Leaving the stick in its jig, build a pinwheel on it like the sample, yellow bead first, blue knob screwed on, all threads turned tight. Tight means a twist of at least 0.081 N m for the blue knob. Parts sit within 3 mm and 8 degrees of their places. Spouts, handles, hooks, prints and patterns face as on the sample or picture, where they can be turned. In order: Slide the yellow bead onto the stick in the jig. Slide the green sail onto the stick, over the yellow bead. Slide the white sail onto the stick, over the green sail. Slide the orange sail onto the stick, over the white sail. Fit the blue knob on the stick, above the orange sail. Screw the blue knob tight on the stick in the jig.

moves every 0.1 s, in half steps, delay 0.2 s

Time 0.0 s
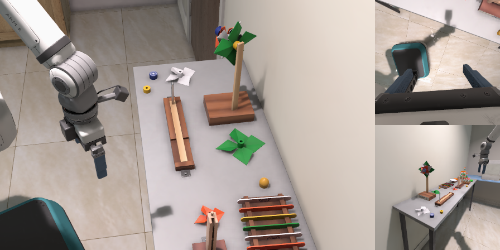C545 R445702427499600500552501414110e386580462

hold
B502500504
B508500515
B516500532
B523501550
R503500504 B529501567
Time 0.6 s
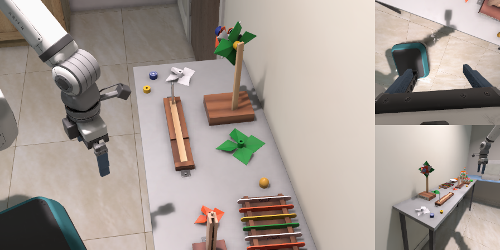C545 R451701434499600500555501416110e389580466

B534502582
B538503593
R500500504 B539503602
R500500500 B539504606
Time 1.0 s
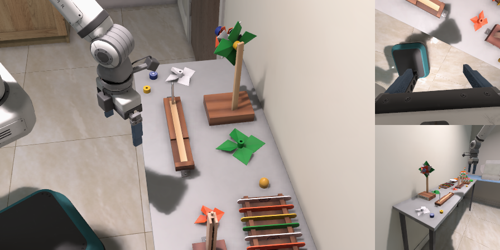C545 R466701458499600500566500425110e402580482

B537506603
B532505596
B527507580
R499500498 B522511552
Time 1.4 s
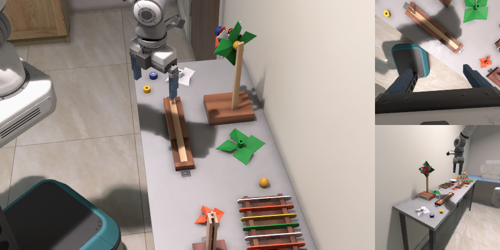C545 R482701497499600500582501442110e413580504

R497500503 B513511530
R501500492 B505512511
R500500489
R498498499
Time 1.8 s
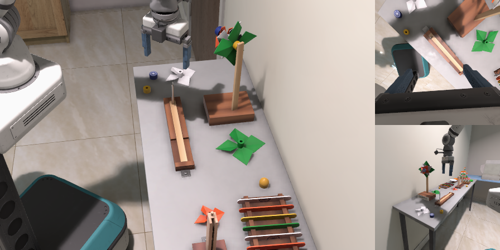C545 R486702514499600500588501452110e417580515

hold
hold
hold
R495512502500506500500 B500500500
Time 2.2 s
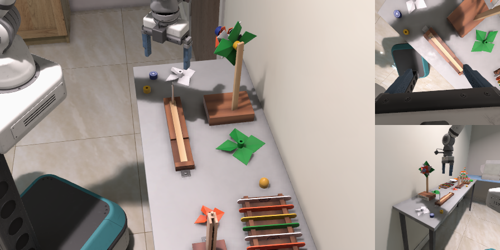C545 R486702514499600500588501452110e417580515

R492524506500514500500
R491526507500524500500
R492520506500530500500
R492518504500534500500
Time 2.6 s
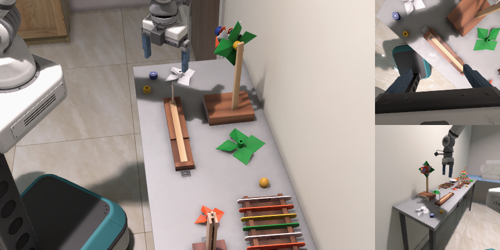C545 R484706516499600500581500441110e418581516

R494520506500534500500
R494520506501534498500
R492518506500534500500
R492518506500534500500
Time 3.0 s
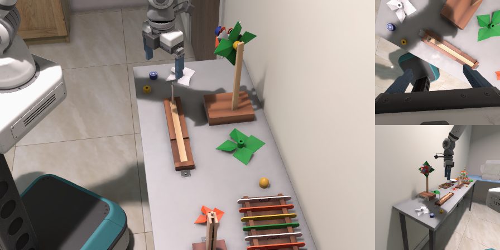C545 R482710517500600500563500422110e420581516

R494520506500534500500
R494520504500534500500
R492518504500534500500
R492518506500534500500
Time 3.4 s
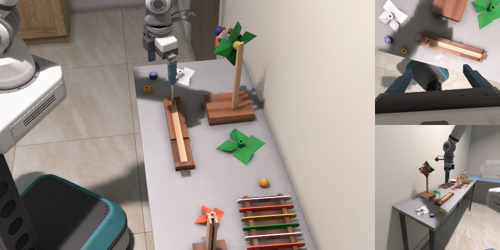C545 R481714518499600499541500409110e422583517

R494520506501532498500
R494520506501532498500
R492518504502534501500
R492518504502534501500
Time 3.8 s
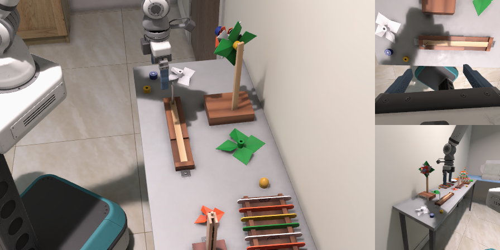C545 R479718519500600500520500402110e424584517

R494518504500530500500
R496512505500518500500
hold
hold
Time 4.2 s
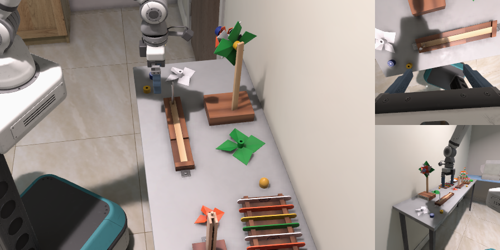C545 R478722520500600500499500400110e427585518

hold
R494510517500500500493
R487522538500500500470
R476536562
R471546575500498500460
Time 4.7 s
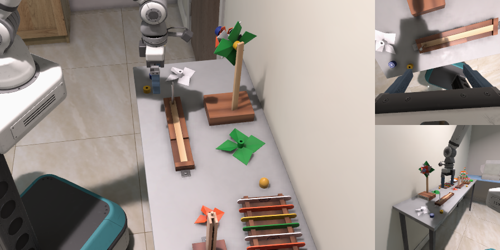C545 R477724524500600500499500400098e428586520

R469552580500498500467
R471554581500500500461
R471558577
R473560569
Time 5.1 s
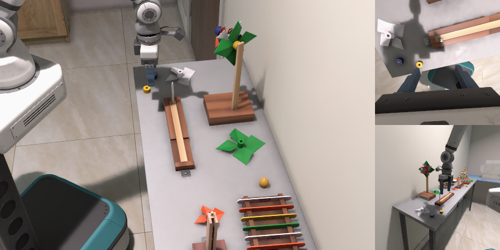C545 R471735540500600499500499400062e433591531

R483556547502498501500
R493544525
R497524509
R497508503
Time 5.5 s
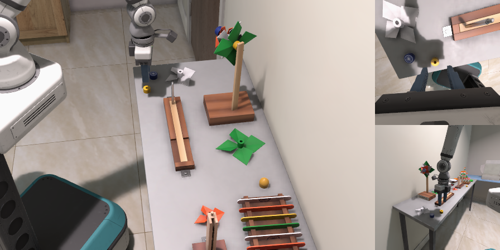C545 R467745551500600500500500400041e440599541

hold
hold
R501516498
R501534496
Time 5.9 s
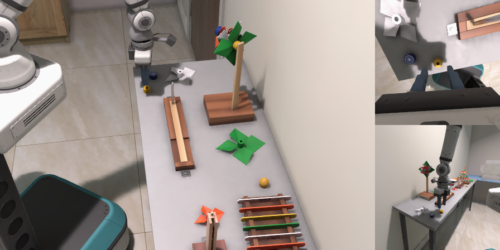C545 R466748551500600500500500400041e441599541

R503542497
R503538499
R500528500
R500520500
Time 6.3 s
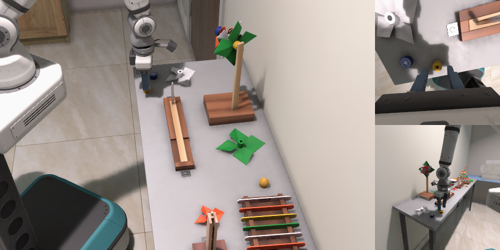C545 R467754551499600500500500400041e447606543

hold
R500502500
R500500500501500498478
hold
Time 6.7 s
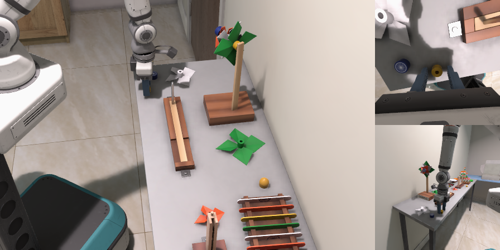C545 R467758551500600500500500400041e448608544

hold
hold
hold
R500500500
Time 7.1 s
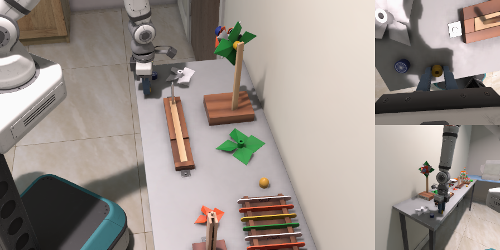C545 R467758551500600500500500400022e448608544

R500500500500500500497
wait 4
R500478500
R500452500
R501424498
R505408493
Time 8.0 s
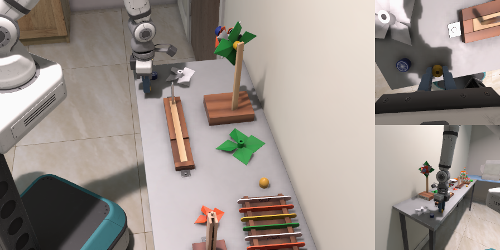C545 R467751551500600500500500400021e445604543

R514402484
R526408473
R545426457
R559448442
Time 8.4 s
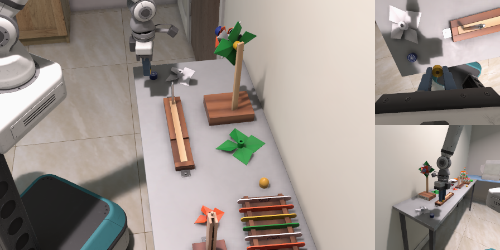C545 R470733548501600500500500400021e432590535

R568474435
R568492435
R554510449
R535518466498500499500
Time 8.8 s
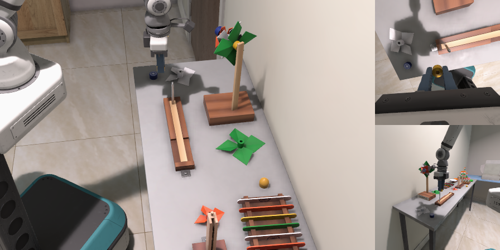C545 R485727533500600501500501400021e433589525

R516514485
hold
hold
hold
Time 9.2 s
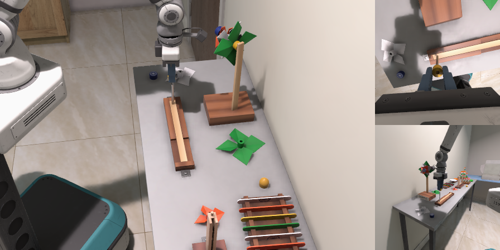C545 R488729530500600500500500400021e437592523

hold
R500500500
R502502501
R502506501
R500508500
R500510500
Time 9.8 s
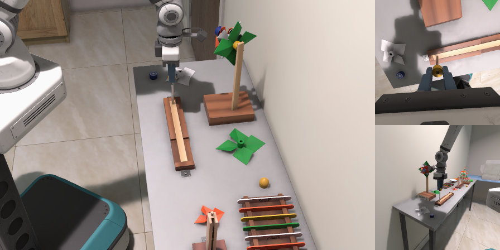C545 R488730530500600500500500400021e437592524

R500512500
R500512500
R500510500
R500508500
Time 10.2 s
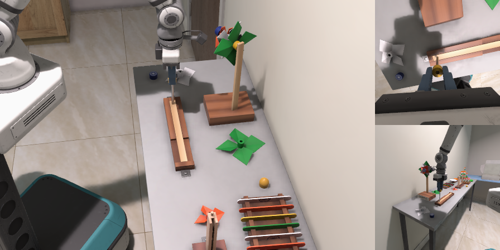C545 R488732530500600500500500400021e439594524

hold
hold
hold
R500520500
R500542500
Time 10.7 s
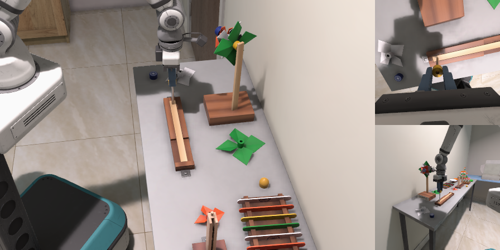C545 R488733530500600500500500400021e440594524

R500556500
R500560500
R498560499
R500554500
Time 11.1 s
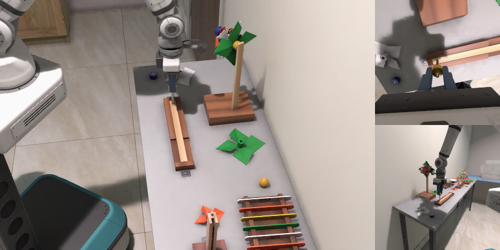C545 R488744530500600500500500400021e447601525

R501540498
R500524500
R500510500
R500502500500500500510
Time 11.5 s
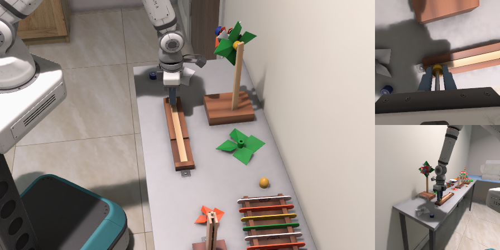C545 R488753530500600500500500400021e453608526

hold
hold
hold
hold
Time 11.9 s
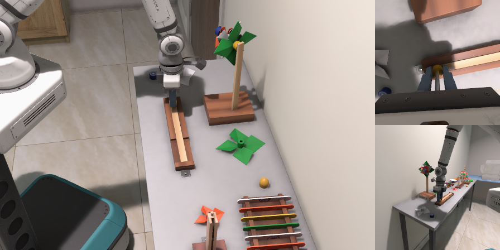C545 R488753530500600500500500400031e453608526

hold
R500478500
R500452500
R498424499
R499410497
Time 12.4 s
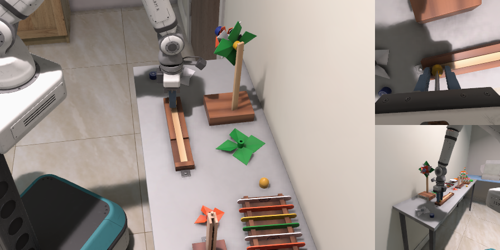C545 R488749530500600500500500400031e450604525

R508412484
R519428464
R532460439
R543490420
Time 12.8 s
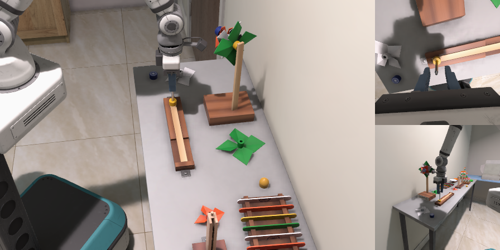C545 R490731526500600500500500400031e439594522

R549508411
R551514410
R552516414
R559516419
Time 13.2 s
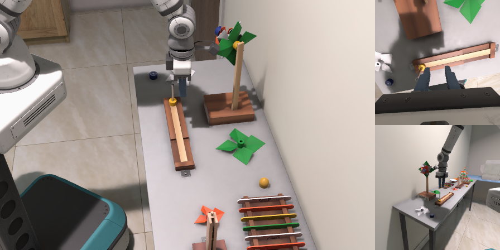C545 R500731508500600500500500400031e444597512

R568518429
R579518439
R589516459
R593518476
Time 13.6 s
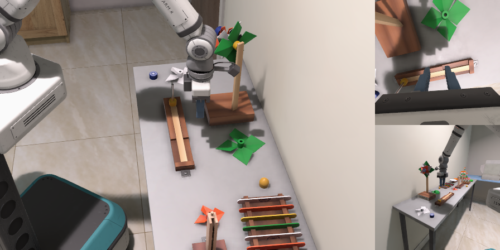C545 R514735493500600501500501400031e452607503

R593524489
R586532497
R559540500
R529540502
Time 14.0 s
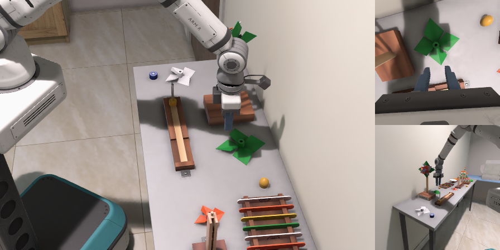C545 R534740489499600500500500400031e463622501

R510524501
R502508501
R500500500
hold
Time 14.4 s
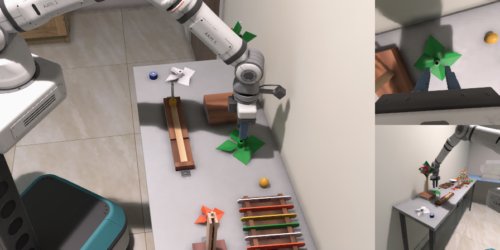C545 R538746489500600500500500400031e466629501

hold
hold
R500518500
R501536503
R501546503
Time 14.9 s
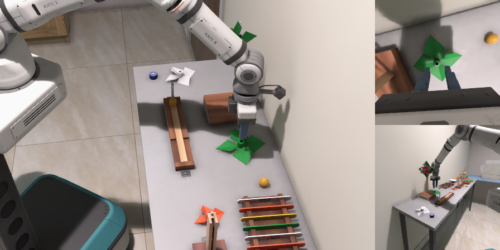C545 R538747489500600500500500400031e466629501

R501544503
R500534500
R500522500
R500510500
